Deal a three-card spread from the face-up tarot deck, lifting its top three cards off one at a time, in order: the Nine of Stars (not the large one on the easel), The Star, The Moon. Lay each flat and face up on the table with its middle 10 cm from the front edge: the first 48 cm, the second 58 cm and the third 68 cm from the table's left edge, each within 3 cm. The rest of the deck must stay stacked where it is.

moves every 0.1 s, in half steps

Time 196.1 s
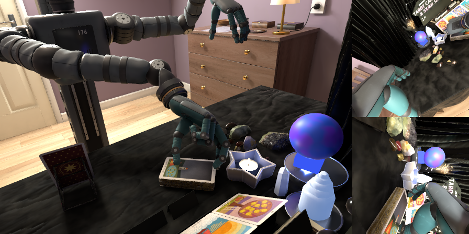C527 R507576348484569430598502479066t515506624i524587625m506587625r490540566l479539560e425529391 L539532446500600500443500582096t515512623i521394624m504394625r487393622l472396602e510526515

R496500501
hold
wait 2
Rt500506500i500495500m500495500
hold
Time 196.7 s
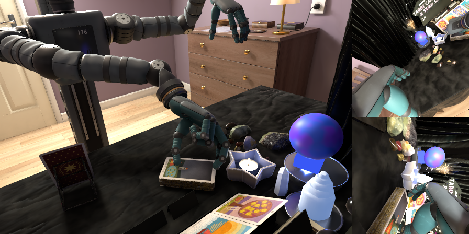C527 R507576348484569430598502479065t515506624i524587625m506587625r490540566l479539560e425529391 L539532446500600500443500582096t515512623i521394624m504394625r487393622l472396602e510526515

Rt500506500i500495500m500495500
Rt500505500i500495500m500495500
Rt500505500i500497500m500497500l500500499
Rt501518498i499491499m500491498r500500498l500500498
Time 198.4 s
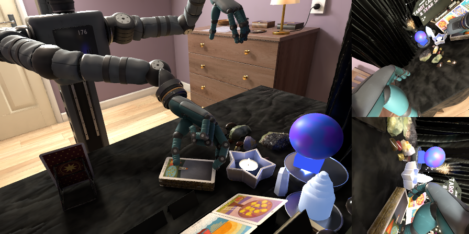C527 R507576348484569430598502479066t515506624i524587625m506587625r490540566l478539560e425529391 L539532446500600500443500582096t515512623i521394624m504394625r487393622l472396602e510526515

hold
R497496503
hold
hold
R496500501
hold
R496500501
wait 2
Rt500507500i500495500m500495500
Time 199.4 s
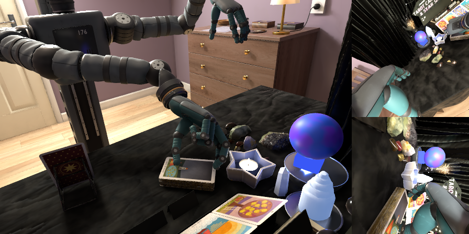C527 R507576348484569430598502479066t515506624i524587625m506587625r490540566l478539560e425529391 L539532446500600500443500582096t515512623i521394624m504394625r487393622l472396602e510526515

hold
Rt500506500i500495500m500495500
Rt500500501i500499500m500499500
Rt501511499i500495500m500495499r500500499l501500499
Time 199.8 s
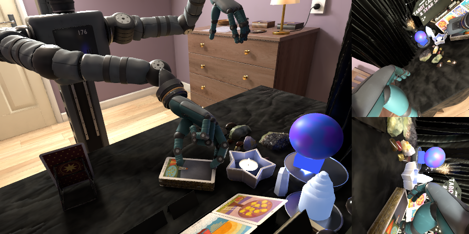C527 R507576348484569430598502479054t515513625i523582625m506582625r490540566l478539560e425529391 L539532446500600500443500582096t515512623i521394624m504394625r487393622l472396602e510526515

Rt500501500i500498500m500498500r500501500l501500500
Rt500509499i500494499m500494499r500500499l500500499
Rt500497500i500499500m500499500r500500501l500500501
Rt500497500i500501500l500500501
Rl501500500
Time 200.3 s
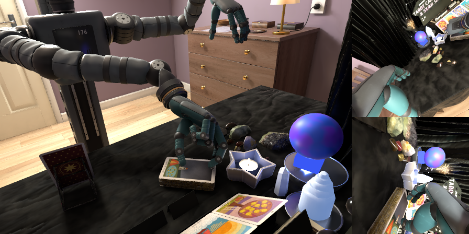C527 R507576348484569430598502479046t515517624i523578625m506578625r490540566l479539560e425529391 L539532446500600500443500582096t515512623i521394624m504394625r487393622l472396602e510526515

hold
hold
R496498501t500494500i500505500m500506500
R496496501t500491500i500509500m500510500
hold
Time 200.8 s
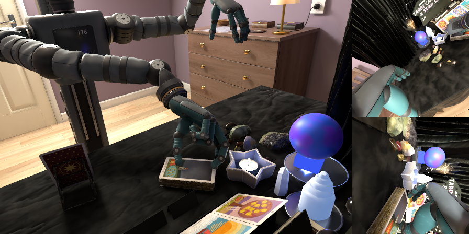C527 R507576348484569430598502479062t515509624i524586625m506586625r490540567l479539560e425529391 L539532446500600500443500582096t515512623i521394624m504394625r487393622l472396602e510526515

Rm500504500
R496500501i500501500
R496502501
hold
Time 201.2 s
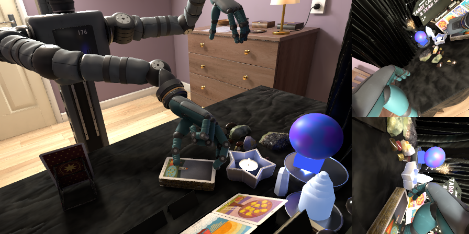C527 R507577348484569430598502479066t515506624i524588625m506588625r490540567l479539560e425529391 L539532446500600500443500582096t515512623i521394624m504394625r487393622l472396602e510526515

hold
hold
R496496501
hold
hold
R496500501
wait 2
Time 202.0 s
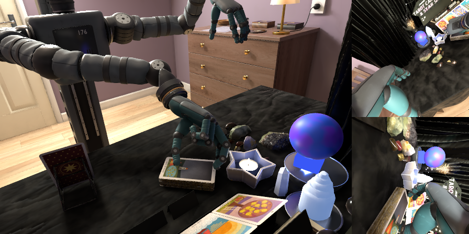C527 R507576348484569430598502479066t515506624i524588625m506588625r490540567l479539560e425529391 L539532446500600500443500582096t515512623i521394624m504394625r487393622l472396602e510526515

hold
Rt500506500i500495500m500495500
hold
Rt500506500i500495500m500495500
Rt500505500i500495500m500495500
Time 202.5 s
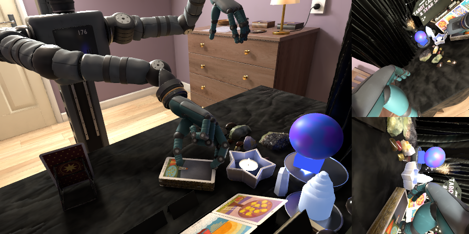C527 R507576348484569430598502479055t515512624i524582625m506582625r490540567l479539560e425529391 L539532446500600500443500582096t515512623i521394624m504394625r487393622l472396602e510526515

Rt500504500i500498500m500498500r500500499
Rt501518498i499491500m500492499r500500497l500500498
Rt500503500i500498500m500498500r500500499l499500500
Rt500496500r500500501l500500501
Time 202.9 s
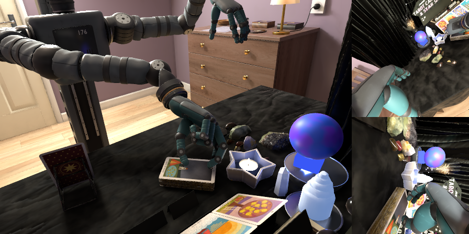C527 R507576348484569430598502479037t516524624i523576625m506576625r490540565l479539559e425529391 L539532446500600500443500582096t515512623i521394624m504394625r487393622l472396602e510526515

Rl500500501
hold
hold
Rt500497500i500503500m500503500
R496496501t500492500i500508500m500508500
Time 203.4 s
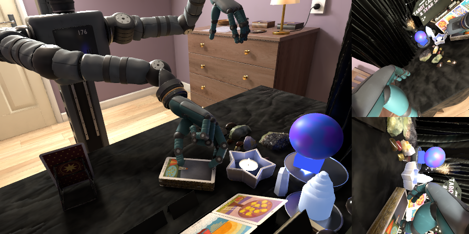C527 R507576348484569430598502479051t515514624i523580625m506580625r490540566l478539560e425529391 L539532446500600500443500582096t515512623i521394624m504394625r487393622l472396602e510526515

Rt500492500i500509500m500509500
hold
Ri500502500
R496502501
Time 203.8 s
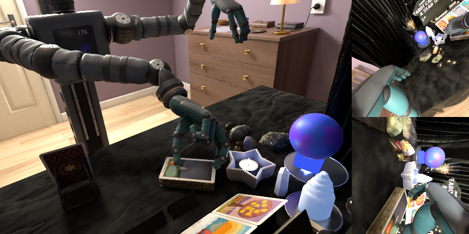C527 R507576348484569430598502479065t515507624i524587625m507588625r490540566l478539560e425529391 L539532446500600500443500582096t515512623i521394624m504394625r487393622l472396602e510526515

hold
hold
hold
R497496503
R497494503
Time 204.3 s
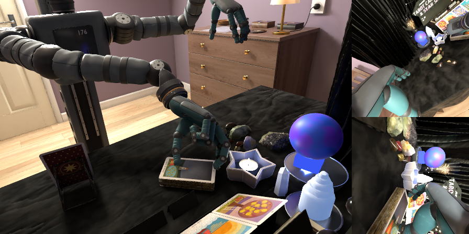C527 R507576348484569430598502479066t515507624i524587625m507588625r490540566l478539560e425529391 L539532446500600500443500582096t515512623i521394624m504394625r487393622l472396602e510526515

R496496501
R496500501
R494502500
hold
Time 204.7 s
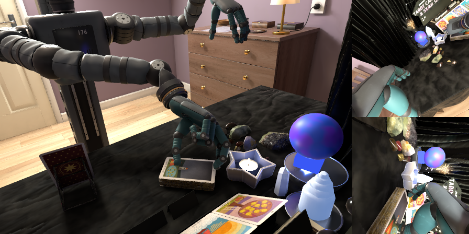C527 R507576348484569430598502479066t515507624i524587625m507588625r490540566l478539560e425529391 L539532446500600500443500582096t515512623i521394624m504394625r487393622l472396602e510526515

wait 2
Rt500507500i500495500m500495500
hold
Rt500506500i500495500m500495500
Rt500504500i500495500m500495500
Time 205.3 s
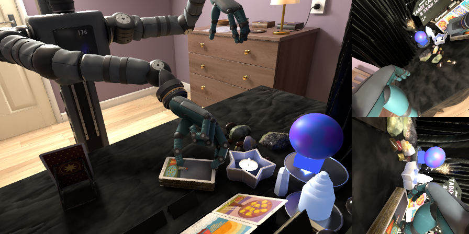C527 R507576348484569430598502479054t515513624i523582625m506583625r490540566l478539560e425529391 L539532446500600500443500582096t515512623i521394624m504394625r487393622l472396602e510526515

Ri500498500m500498500
Rt501517498i500492499m500492499r500500498l500500498
Rt502530494i499485498m499486497r500500497l501500497
Rt499496500i501500500m500500501r500500501l500500501
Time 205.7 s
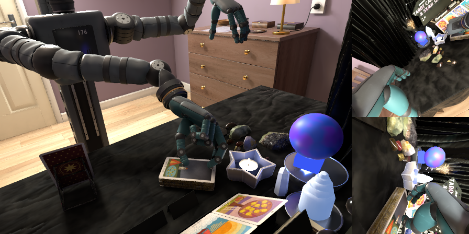C527 R507576348484569430598502479036t516524623i523576625m506576624r490540565l478539558e425529391 L539532446500600500443500582096t515512623i521394624m504394625r487393622l472396602e510526515

Rt499485502i501506501r500500502
Rl500500502
Rm500502500
Ri500501500
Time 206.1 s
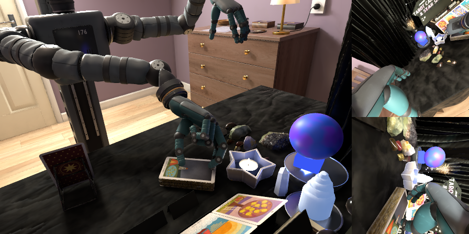C527 R507576348484569430598502479047t515516624i524578625m506578626r490540566l478539560e425529391 L539532446500600500443500582096t515512623i521394624m504394625r487393622l472396602e510526515

hold
hold
R495498504t500495500i500506500m500505500
R495496504t500491500i500511500m500509500
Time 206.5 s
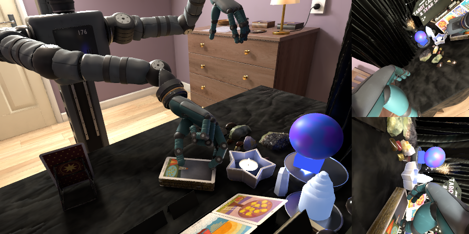C527 R507576348484569430598502479050t515514624i524580625m506580625r490540566l479539560e425529391 L539532446500600500443500582096t515512623i521394624m504394625r487393622l472396602e510526515

R496496501i500511500m500508500
Rt500495500i500504500
R496500501
R496502501
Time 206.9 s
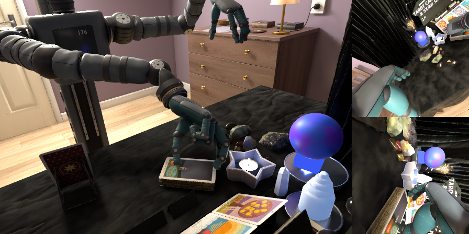C527 R507576348484569430598502479066t515506624i524589625m506587625r490540566l479539560e425529391 L539532446500600500443500582096t515512623i521394624m504394625r487393622l472396602e510526515

Ri500499500
hold
hold
Rt500506500i500495500m500495500
hold
